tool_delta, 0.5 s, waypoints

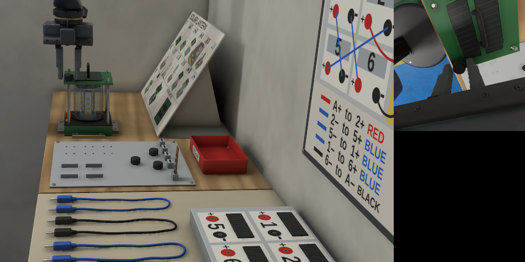R -282 330 1362, 0 100 0, 99 0 14, 27. Base. Camera 1283, 2 31 95, 100 -7 0

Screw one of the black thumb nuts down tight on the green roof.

R500500500501499403489 B500500499
